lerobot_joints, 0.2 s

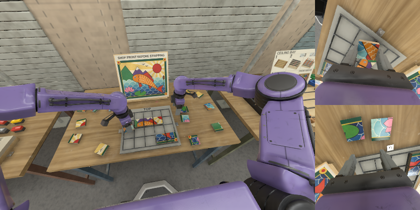R joints 116 34 48 90 -44 -77 -24, 551 -203 60, 0 1 -100, -100 5 0, 70. L joints 127 25 44 109 -45 -67 13, 459 113 70, 0 1 -100, 92 40 0, 55. Torso joints 741. Base. Camera 128 -13 605, 66 -10 -75, -15 -99 0
{"right_j1.pos": 116.1, "right_j2.pos": 34.1, "right_j3.pos": 47.5, "right_j4.pos": 89.8, "right_j5.pos": -44.3, "right_j6.pos": -76.6, "right_j7.pos": -23.5, "right_grip.pos": 75, "left_j1.pos": 126.9, "left_j2.pos": 25.3, "left_j3.pos": 44.0, "left_j4.pos": 109.0, "left_j5.pos": -44.6, "left_j6.pos": -66.6, "left_j7.pos": 13.5, "left_grip.pos": 59, "t1.pos": 741.2, "forward.pos": 0.0, "left.pos": 0.0, "turn_left.pos": 0.0}

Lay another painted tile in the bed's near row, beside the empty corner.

{"right_j1.pos": 113.4, "right_j2.pos": 38.6, "right_j3.pos": 46.7, "right_j4.pos": 83.4, "right_j5.pos": -44.7, "right_j6.pos": -77.5, "right_j7.pos": -31.7, "right_grip.pos": 75, "left_j1.pos": 128.2, "left_j2.pos": 8.4, "left_j3.pos": 44.5, "left_j4.pos": 102.5, "left_j5.pos": -34.9, "left_j6.pos": -60.6, "left_j7.pos": 43.5, "left_grip.pos": 49, "t1.pos": 741.6, "forward.pos": -0.1, "left.pos": 0.0, "turn_left.pos": 0.0}
